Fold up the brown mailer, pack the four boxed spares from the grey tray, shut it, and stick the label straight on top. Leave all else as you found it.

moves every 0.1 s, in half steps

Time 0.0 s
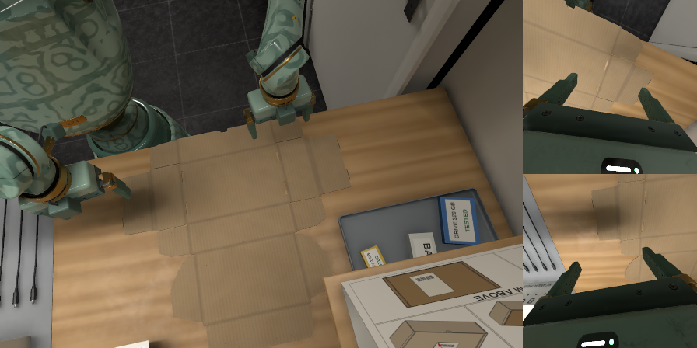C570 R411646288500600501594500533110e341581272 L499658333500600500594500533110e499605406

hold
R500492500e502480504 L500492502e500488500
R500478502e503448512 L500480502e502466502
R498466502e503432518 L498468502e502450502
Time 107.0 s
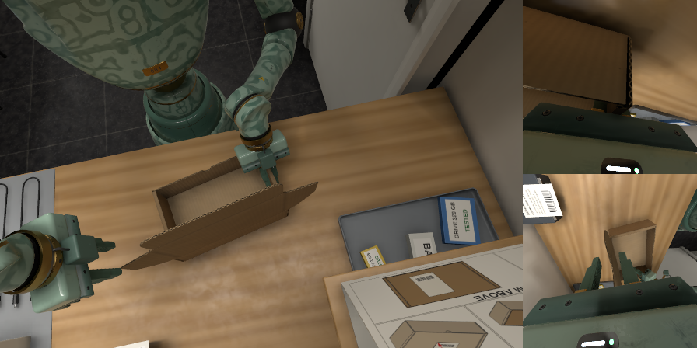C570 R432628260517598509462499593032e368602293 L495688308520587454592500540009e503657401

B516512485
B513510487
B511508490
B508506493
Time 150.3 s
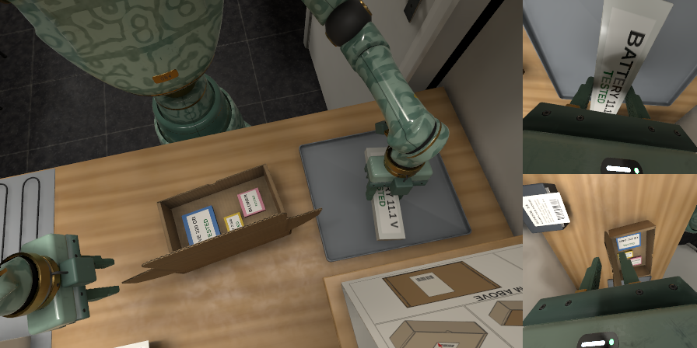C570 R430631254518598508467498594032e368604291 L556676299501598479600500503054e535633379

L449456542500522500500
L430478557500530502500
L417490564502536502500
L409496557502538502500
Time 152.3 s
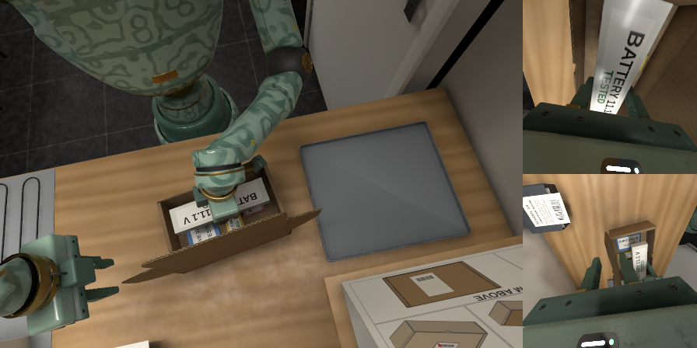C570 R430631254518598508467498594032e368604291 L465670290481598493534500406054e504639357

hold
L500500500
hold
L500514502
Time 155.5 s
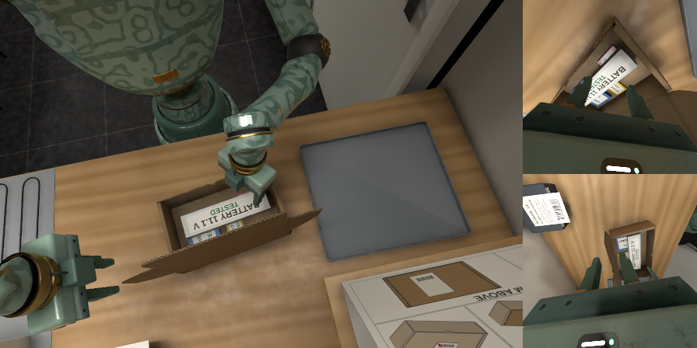C570 R430631254518598508467498594032e368604291 L480672300488598482579499439061e514645370

L536504523500464500500
L536506523500462500500
L536504523500462500500
L538504523500462500500
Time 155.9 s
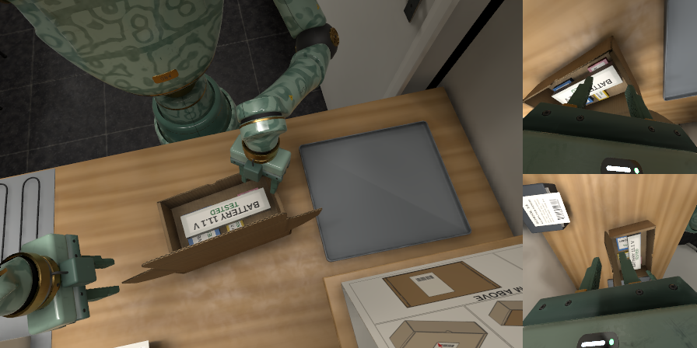C570 R430631254518598508467498594032e368604291 L489673305493598479593499464059e519645377

L538504523498462498500e514506529
L536504523498462498496e512506529
L536504523500464500500e514502527
L538504523500462500500
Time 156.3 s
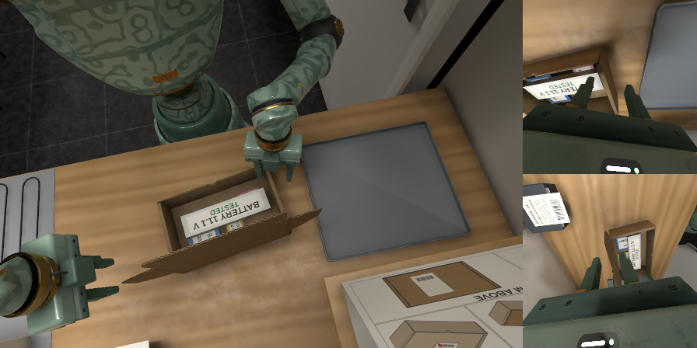C570 R430631254518598508467498594032e368604291 L497674310500597477600498493055e523646384

L538504523500462500500
L536504525500464500500
L538504525500462500500
L536506523500462500497
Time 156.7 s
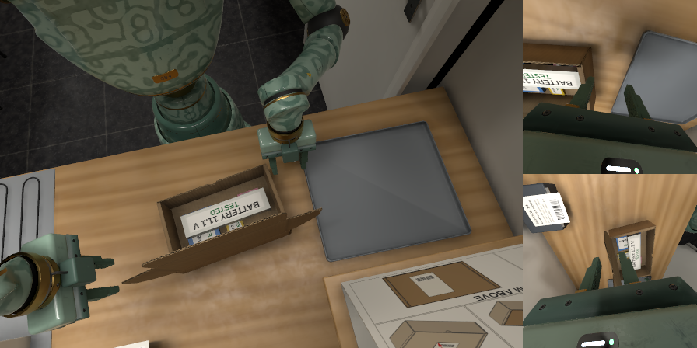C570 R430631254518598508467498594032e368604291 L505675315507597478598498522055e526646390

L536504523498462500500
L538504525498462500500e508502527
L538504525500462500500e506502525
L536504525500462498497
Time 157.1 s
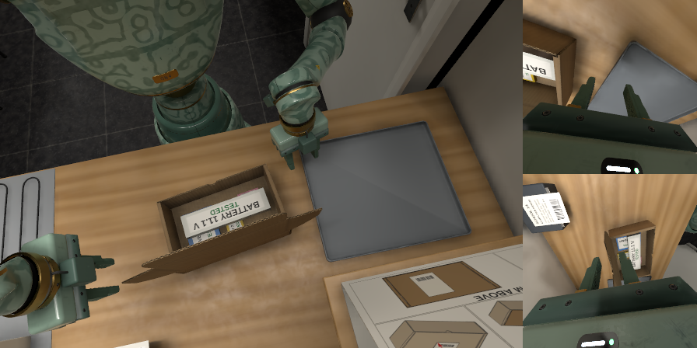C570 R430631254518598508467498594032e368604291 L514676320513597480587498549049e529646395

L536504525500462498500
L538504525500462500500
L538504525500462500500
L536504525498464500500
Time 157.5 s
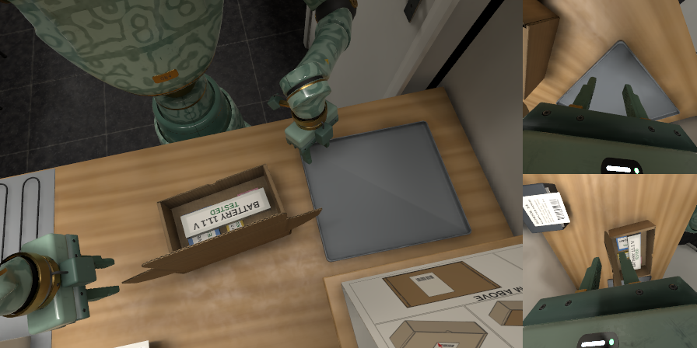C570 R430631254518598508467498594032e368604291 L522677326519597484569498572049e531645400

L536504525498464500500
L536504525500462500496
L536504527500462500500
L536504527500462500496e505498518
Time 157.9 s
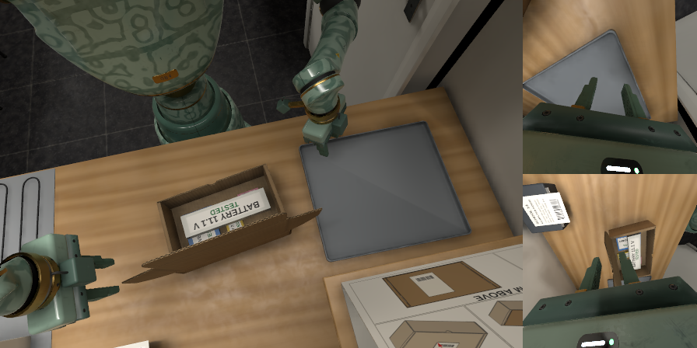C570 R430631254518598508467498594032e368604291 L530678331523597490545499589043e534643405

L536504527500462498500
L534506525500462498500
L536504525500462500500
L536504527500462500500
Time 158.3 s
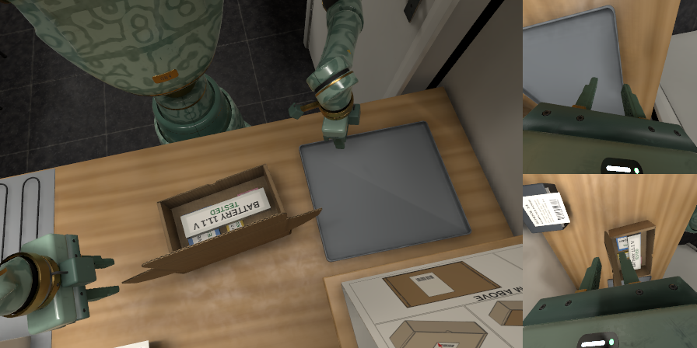C570 R430631254518598508467498594032e368604291 L537679336525597496521499598043e535642408

L536504527498462500500
L536504525498462500497
L534504525500464498500
L532504524500466498500
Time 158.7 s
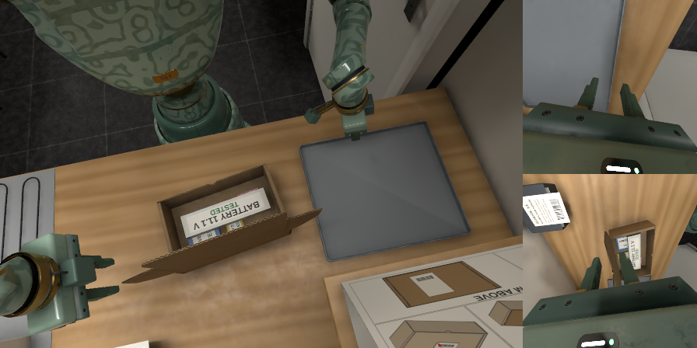C570 R430631254518598508467498594032e368604291 L546680342526597503489500599040e538639412

L519502515500478500500e501498508
L506500506
hold
hold
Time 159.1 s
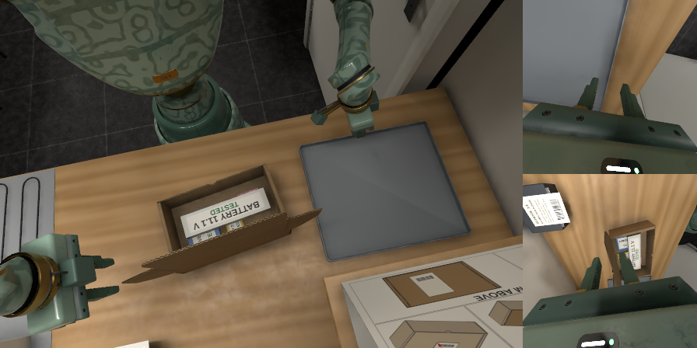C570 R430631254518598508467498594032e368604291 L547680344525597505482500598040e538639413

L502530500
L504560500
L504562502
L500546502
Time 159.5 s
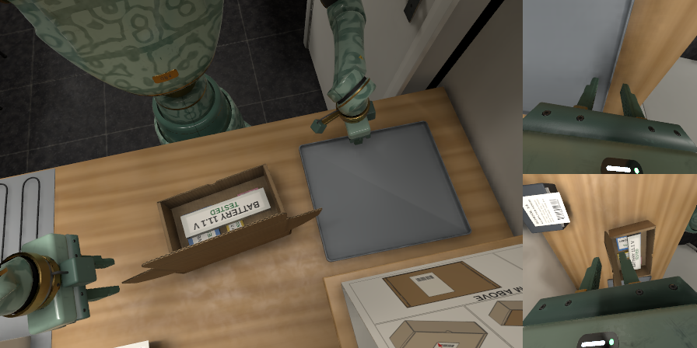C570 R430631254518598508467498594032e368604291 L548691344525597505482500598040e534643413

L498524500
hold
L500500502
L500500502500500500460
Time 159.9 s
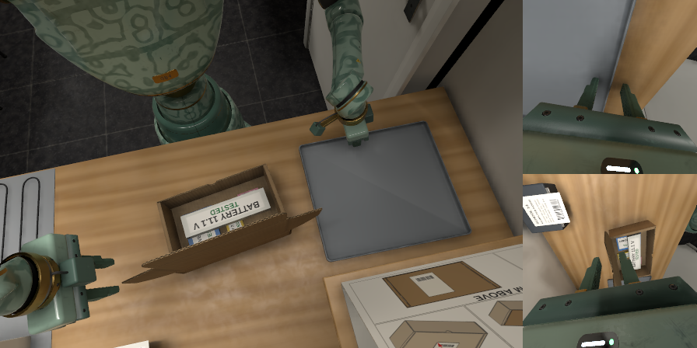C570 R430631254518598508467498594032e368604291 L548693344525597505483500598040e533644414

hold
L500498500
hold
hold
hold
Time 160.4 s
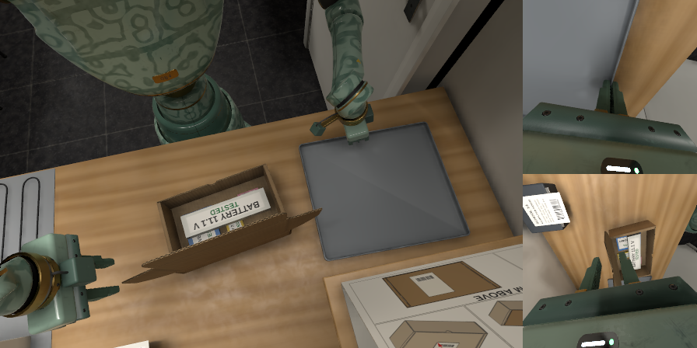C570 R430631254518598508467498594032e368604291 L548693344525597505482500598003e533644414

L505498484
L515498467
L522498449
L525498438
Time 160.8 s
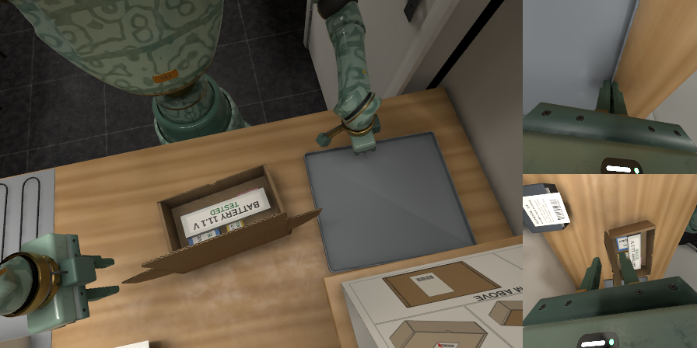C570 R430631254518598508467499595032e368604291 L552693336525597505483499598003e533644407

L527498432498498500500
L529498430
L529498430
L529498430498500498500
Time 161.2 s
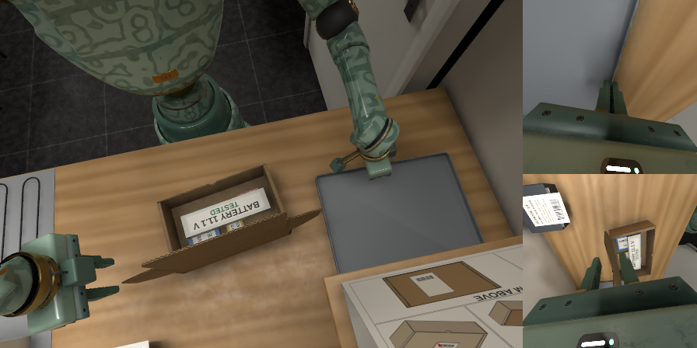C570 R430631254517598508467499594032e368604291 L558694320525597505481499598003e531643391

L529498428
L529498430498498498500
L529498430
L529498434
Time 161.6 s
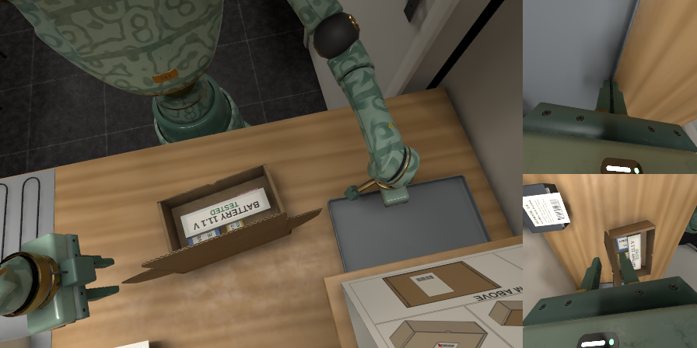C570 R430631254518598508467499595032e368604291 L565694305525597506480499598003e528636373

L524498446
L517496459
L510496477
L505496492500500498527
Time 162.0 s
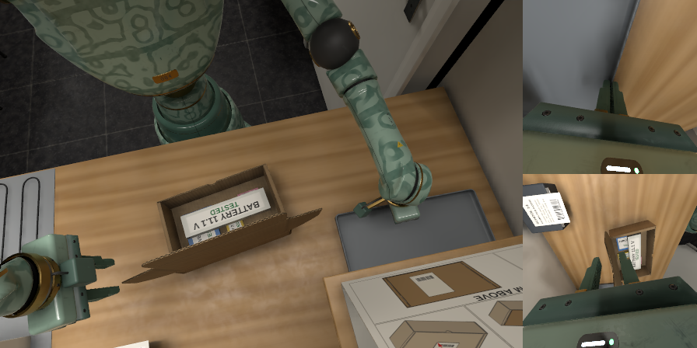C570 R430631254517598508467498594032e368604291 L568694298525597505480500598007e525627360

hold
hold
L500500502
hold
